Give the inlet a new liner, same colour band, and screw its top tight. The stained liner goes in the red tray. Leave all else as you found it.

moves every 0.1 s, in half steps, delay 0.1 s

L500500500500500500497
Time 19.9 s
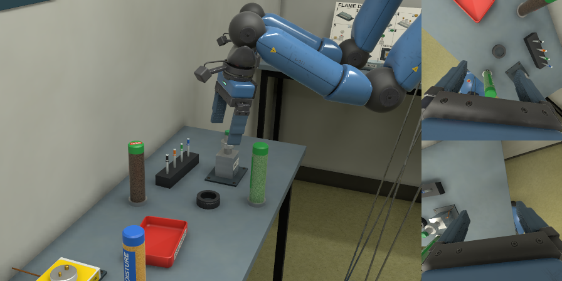C524 R524621620488599496540509591094e607588618 L510608509485599506466489594094e593580507

R499500496500504500500 L504500506499502502500
R500498489498512499496 L510498512498502506488
R497498480497524497500 L523498525495506513500
R495498466497536497491 L536500541493510519488
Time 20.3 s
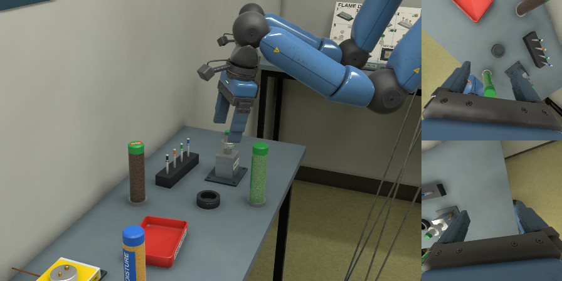C524 R523621617489599496549510586094e606588617 L513608512480598504469490595082e598583508

R494496451495552496500 L546502555491512524500
R492496440494568493489 L551502564490514528488
R491496433494576493500 L554506569491516531500
R489496426494580493494 L554512569491516531488
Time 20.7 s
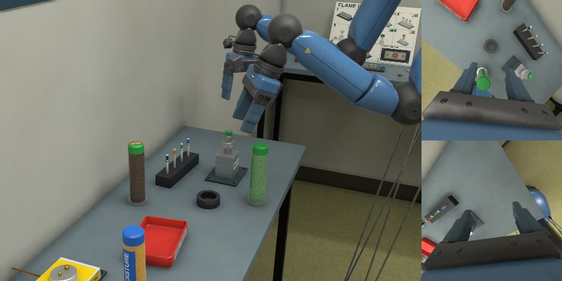C524 R522621605491600497584510553081e603587613 L523609526460592500482492598058e617590512

R487498425494582493500 L552516566493516531500
R487498425494584493495 L552520566493516530489
R489496426496584494500 L552526566493518530500
R488496428496584494495 L550530567495518530491
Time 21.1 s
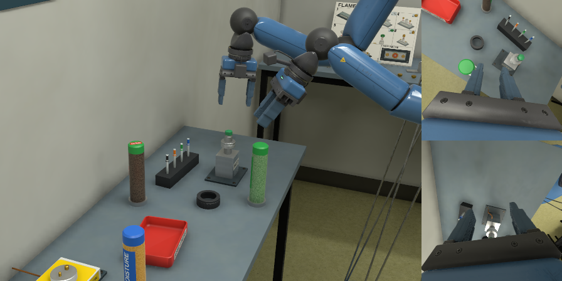C524 R519620588494600498599506491070e597584606 L535613541439580501496495600035e639594509

R488496428496584494500 L548530562496518528500
R489496426498582495495 L544526554495516526496
R488496428499580496500 L534522542497512520500
R489496430499580496500 L521516529500508513500
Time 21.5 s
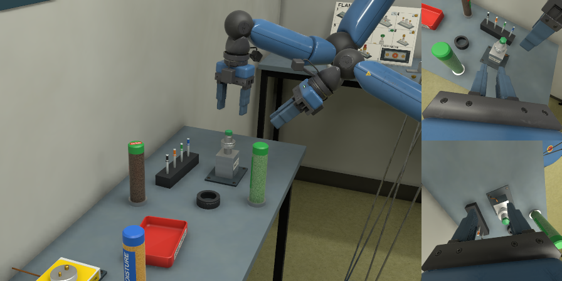C524 R517619571497600500575502434060e591579598 L545619553425566506508500600022e650593501

R490498439499570496500 L510508514500504506500
R491498450499558497496 L502502505
R493498466499542497500
R497498480499526497500
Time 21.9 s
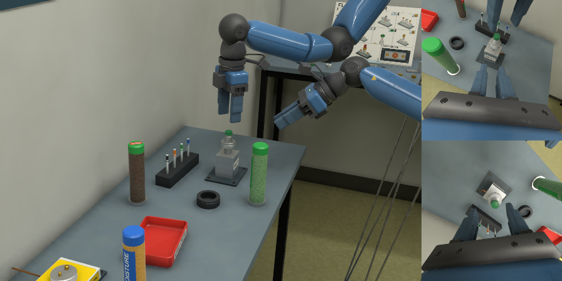C524 R515619560500600500539500408056e587574592 L546620555424564508510500600022e651593500

R500498489500514500500
hold
hold
R500502500
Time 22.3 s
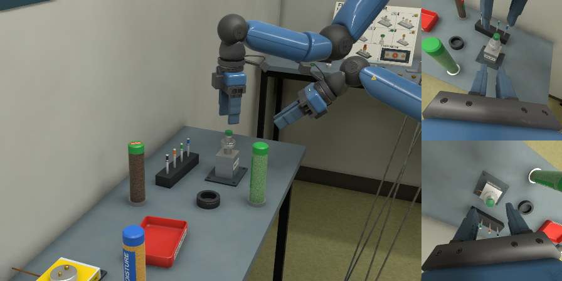C524 R515619558500600500533500406056e586574591 L546620555424564508510500600022e651593500

R499508502
R501516503
R502532505
R504546506500500500497 L502500501
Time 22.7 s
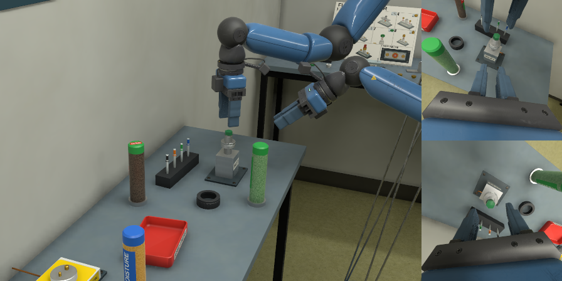C524 R515623559500600500533500406056e587574592 L546620555424564508510500600022e651593500

R503552503
R501554503
R499552502
R500546500
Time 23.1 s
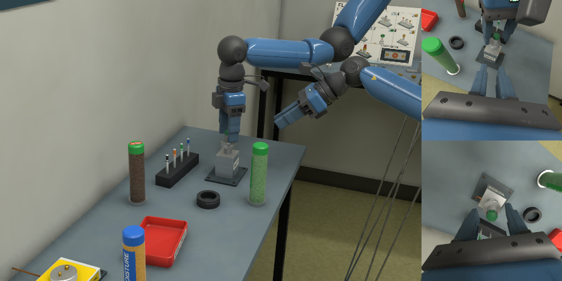C524 R515635560500600500533500406053e588575593 L546620555424564508510500600022e651593500

R500534500
R500520500
R500508500499500502497
hold
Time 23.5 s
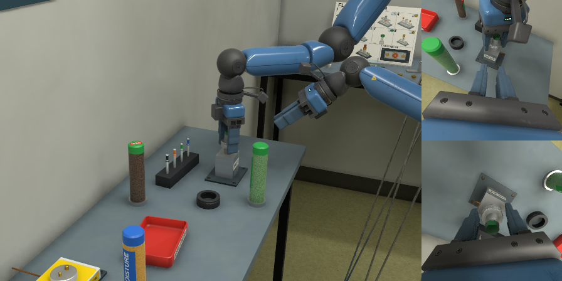C524 R515641560500600500533500406053e588575593 L546620555424564508510500600022e651593500

hold
R500500500500500500460
R500500500500500500460
R500500500500500500463
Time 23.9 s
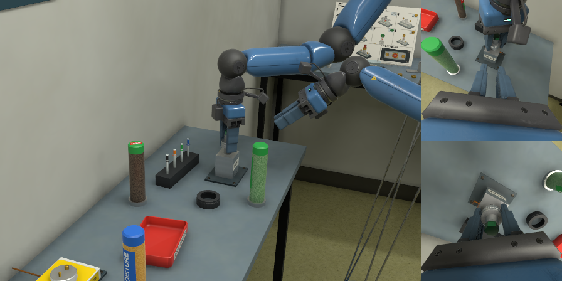C524 R515641560500600500533500406037e588575593 L546620555424564508510500600022e651593500

hold
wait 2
R500500500500454500500
R500500500500408500500
R500500500500394500500
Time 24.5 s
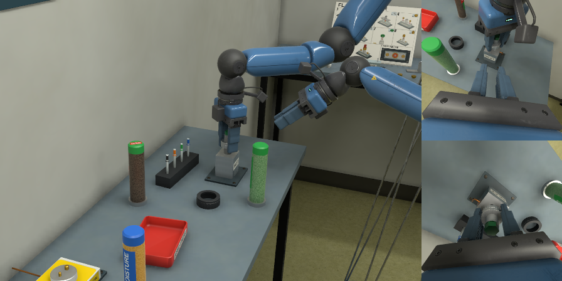C524 R515641560500600500563500422036e588575593 L546620555424564508510500600022e651593500

R500500500500390500500
R500500500500390500500
R500500500500392500500
R500500500500392500500
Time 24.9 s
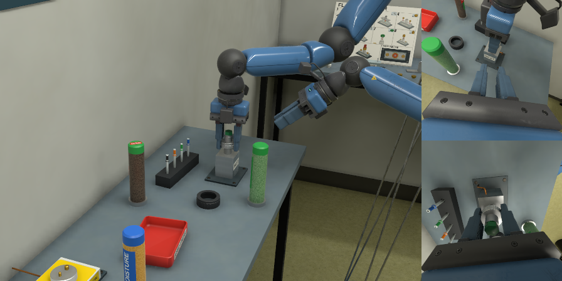C524 R515641560500600500599500484036e588575593 L546620555424564508510500600022e651593500

R500500500500392500500
R500500500500392500500
R502500501500392500500
R502500501500392500500
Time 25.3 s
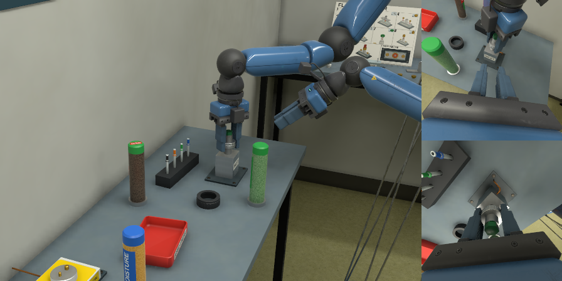C524 R515641560500600500571500570036e587575593 L546620555424564508510500600022e651593500

R502500501500392500500
R502500501500392500500
R502500501500400500512
R502500501500438500500
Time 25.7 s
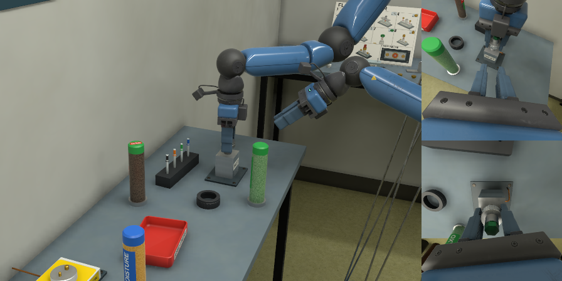C524 R515640559500600500498500600036e587575592 L546620555424564508510500600022e651593500

R502500501500478500500
hold
R500498500499508502500
R500498500500546500500
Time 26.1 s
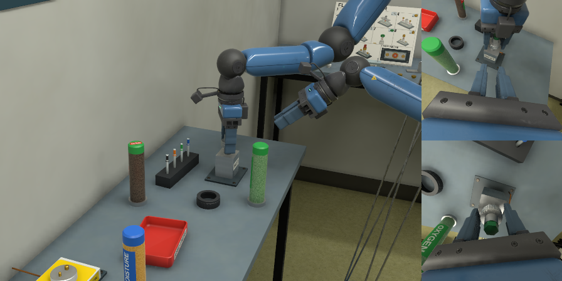C524 R515640560500600500491500600048e588575593 L546620555424564508510500600022e651593500

R500500500500586500500
R498500499500602500500
R500500500500604500500
R500498500500604500500
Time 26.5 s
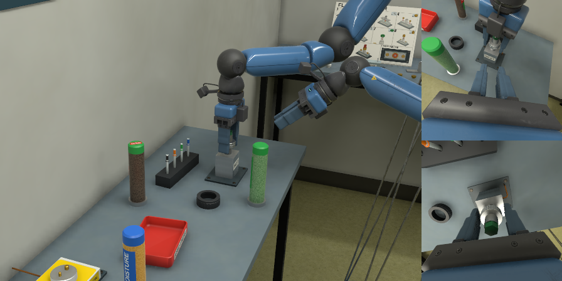C524 R515641560500600500551500586048e588575593 L546620555424564508510500600022e651593500

R502498501500604500500
R500498500500604500500
R500500500500604500500
R500500500500604500500
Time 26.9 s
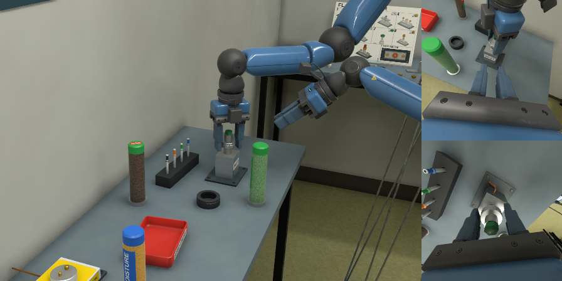C524 R515640560500600500599500514048e588575593 L546620555424564508510500600022e651593500

R500500500500604500500
R500500500500604500500
R500500500500606500500
R500498500500606500500
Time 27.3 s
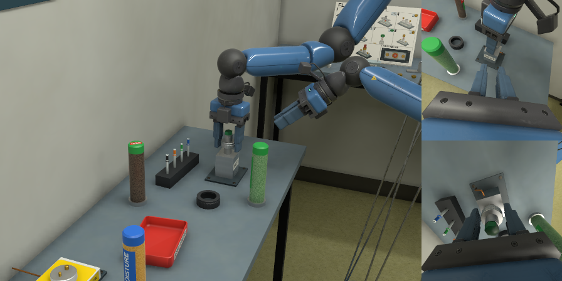C524 R515641560500600500578500437048e588575593 L546620555424564508510500600022e651593500

R500498500500604500500
R500500500498604499500
R502500501498604499500
R502500501500604500500
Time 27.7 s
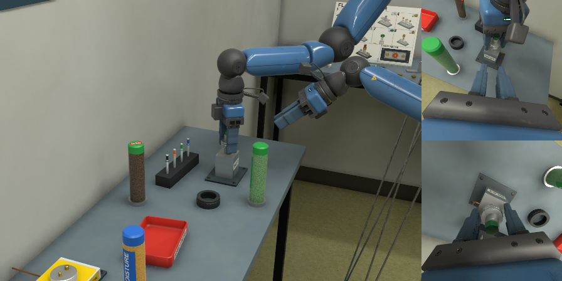C524 R515640560500600500509500400048e588575593 L546620555424564508510500600022e651593500

R500500500500604500500
R500500500500604500500
R500498500500604500500
R501498498500606500500
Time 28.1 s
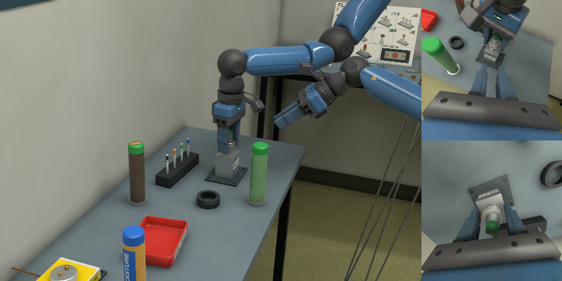C524 R515640560500600500434500425048e588575593 L546620555424564508510500600022e651593500

R500500500500604500500
R500500500500604500500
R500498500500606500500
R500498500500604500500
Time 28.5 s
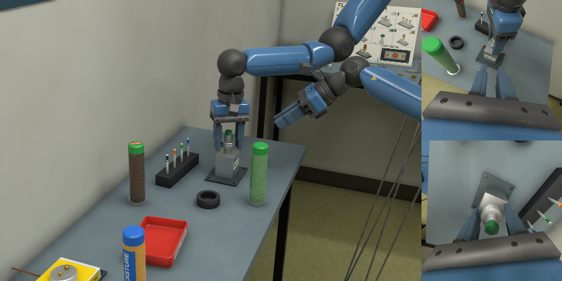C524 R515640560500600500400500496048e588575592 L546620555424564508510500600022e651593500

R500500500500604500500
R502500501500604500500
R502500501500598500500
R500500500500560500500
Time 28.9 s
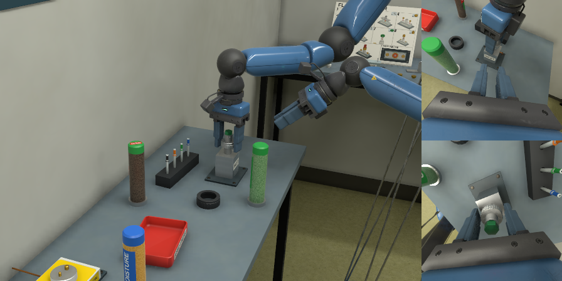C524 R515640560500600500426500568048e588575593 L546620555424564508510500600022e651593500

hold
R500498500500502500500
R500500500500500500460
R500500500500500500460
R500498500500500500460
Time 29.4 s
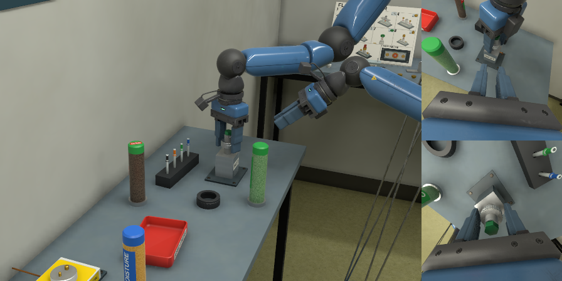C524 R515641560500600500433500574048e587575592 L546620555424564508510500600022e651593500

hold
R500500500499500502460
R500500500499500502490
R500500500500492500490
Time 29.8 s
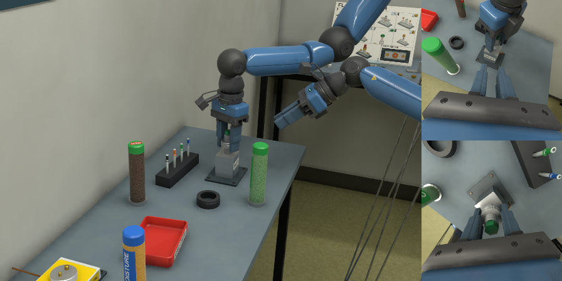C524 R515640559500600500433500574037e588575593 L546620555424564508510500600022e651593500

R500500500500454500490
R500500500500416500500
R500500500500400500500
R500500500500396500500
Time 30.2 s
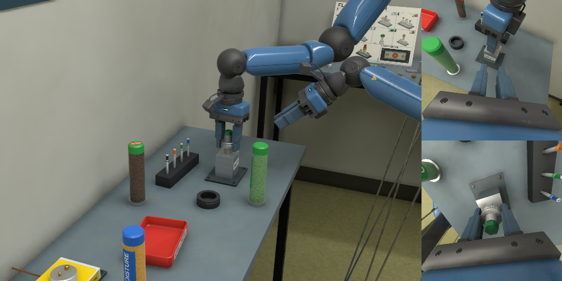C524 R515640559500600500408500538037e588575593 L546620555424564508510500600022e651593500

R500500500500394500500
R502500501500394500500
R502500501500396500500
R502500501500396500500
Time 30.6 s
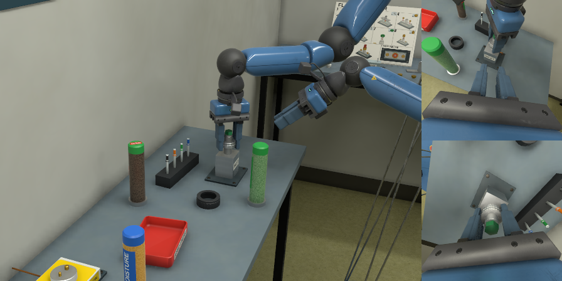C524 R515640559500600500413500450037e588575593 L546620555424564508510500600022e651593500

R502500501500396500500
R502500501500396500500
R502500501500394500500
R502500501500394500500
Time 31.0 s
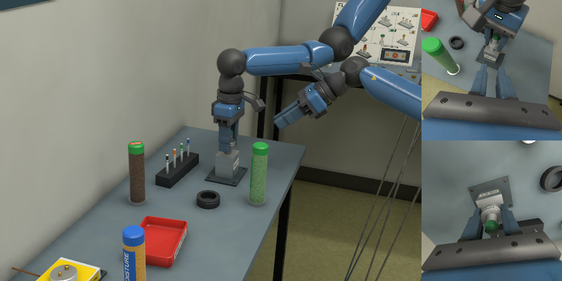C524 R515640559500600500476500403037e587575592 L546620555424564508510500600022e651593500

R502500501500396500500
R502500501500396500500
R502500501500396500500
R502500501500396500500
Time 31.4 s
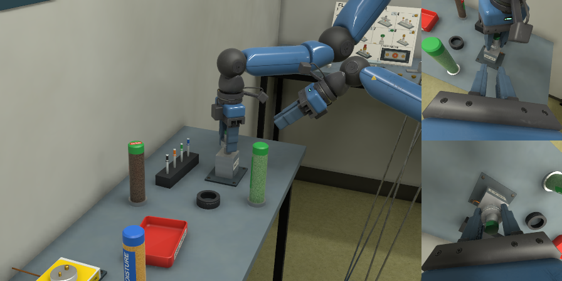C524 R515640559500600500553500415037e588575592 L546620555424564508510500600022e651593500

R502500501500394500500
R502500501500394500500
R502500501500396500500
R502500501500396500500
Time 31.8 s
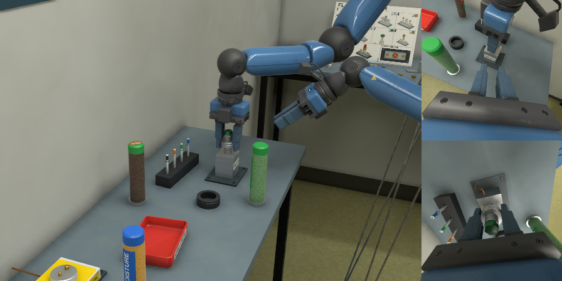C524 R515640559500600500598500480037e588575592 L546620555424564508510500600022e651593500

R502500501500394500500
R502500501500394500500
R502500501500396500500
R502500501500396500500
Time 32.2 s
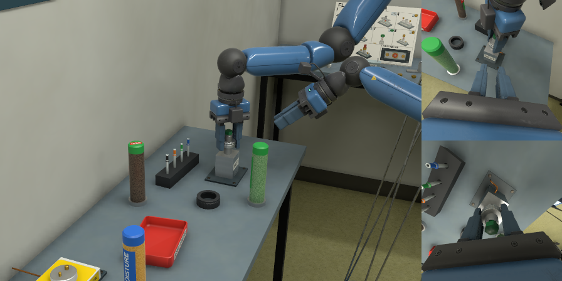C524 R515640559500600500582500557037e588575593 L546620555424564508510500600022e651593500

R502500501500396500500
R502500501500396500500
R502500501500394500500
R500500500500402500500
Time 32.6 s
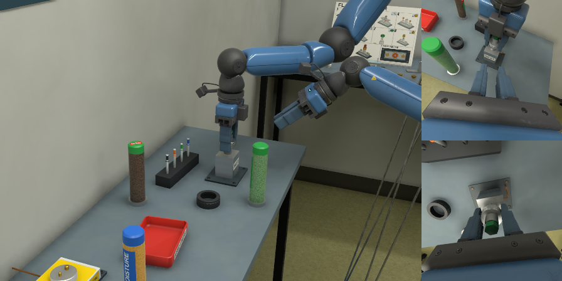C524 R515640559500600500515500599037e588575593 L546620555424564508510500600022e651593500

R500500500500440500500
R500500500500480500500
hold
hold
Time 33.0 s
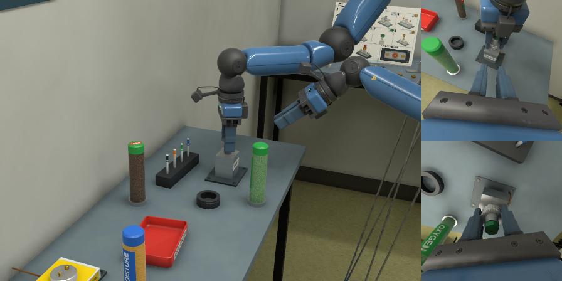C524 R515640559500600500489500599037e588575593 L546620555424564508510500600022e651593500

R502500501500500500511
hold
hold
hold
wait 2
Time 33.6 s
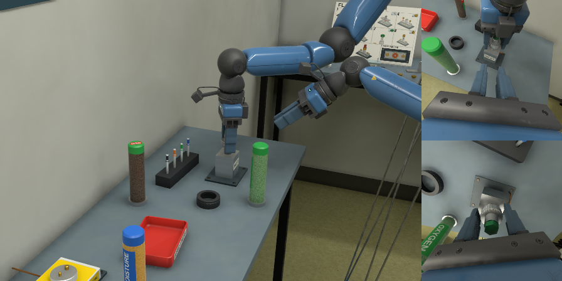C524 R515640560500600500489500599048e588576593 L546620555424564508510500600022e651593500

R498498499500524500500
R498500499500568500500
R500500500500596500500
R500500500500604500500
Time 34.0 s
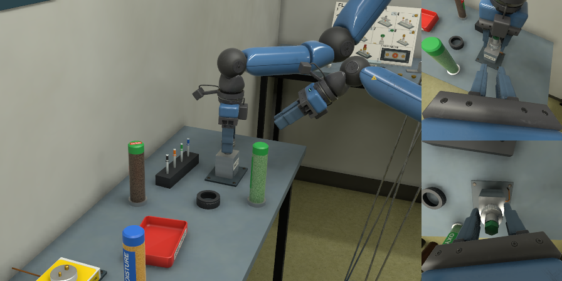C524 R515640559500600500532500595048e588575593 L546620555424564508510500600022e651593500

R500498500500604500500
R500498500500604500500
R500500500500604500500
R500500500500604500500
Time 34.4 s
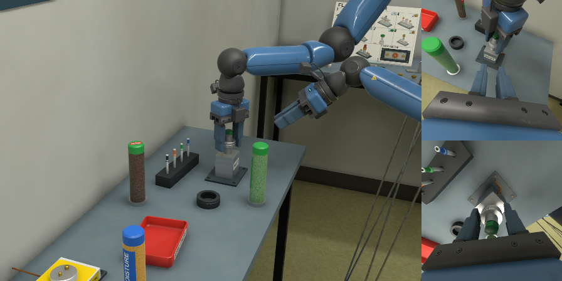C524 R515640560500600500591500542048e588575593 L546620555424564508510500600022e651593500

R500498500500604500500
R500500500500606500500
R502500501500604500500
R502498501500604500500
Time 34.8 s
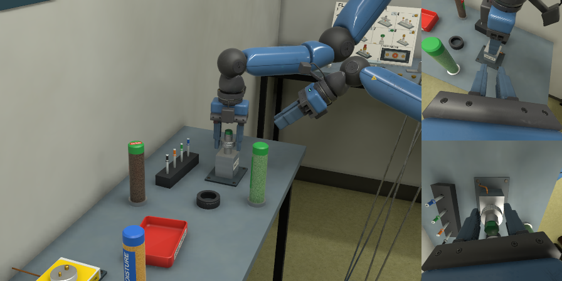C524 R515640560500600500593500464048e588575593 L546620555424564508510500600022e651593500

R500500500500604500500
R500500500498604499500
R500498500498604499500
R500500500500606500500
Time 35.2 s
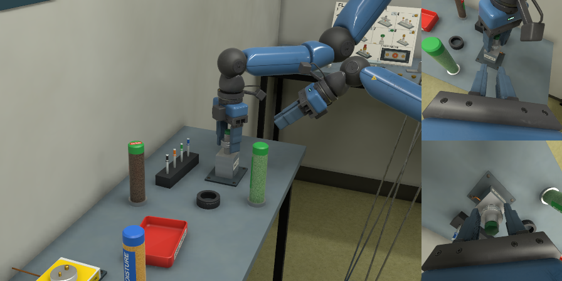C524 R515640560500600500538500408048e588575593 L546620555424564508510500600022e651593500

R500500500500606500500
R500500500500604500500
R500498500500604500500
R500498500500604500500
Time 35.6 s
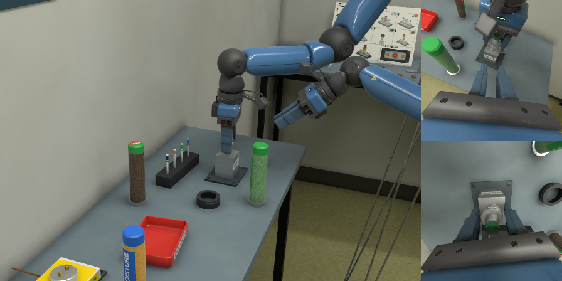C524 R515640560500600500459500409048e588575593 L546620555424564508510500600022e651593500

R500500500500604500500
R500500500500604500500
R500500500500604500500
R502500501500604500500
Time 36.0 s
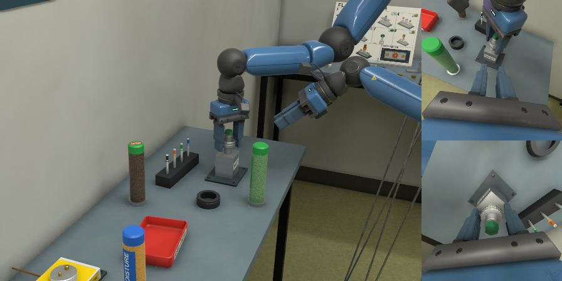C524 R515640560500600500406500466048e588575592 L546620555424564508510500600022e651593500

R502498501500604500500
R500498500500606500500
R500500500500606500500
R500500500500604500500
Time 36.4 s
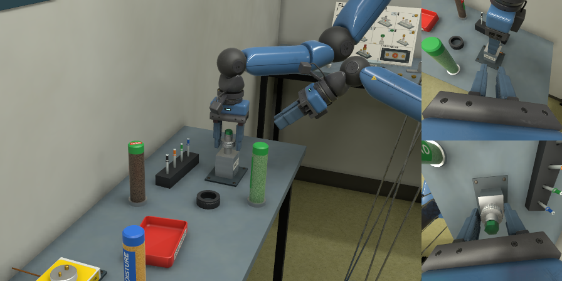C524 R515640560500600500411500545048e587575592 L546620555424564508510500600022e651593500

R500500500500580500500
R500500500500538500500
hold
hold
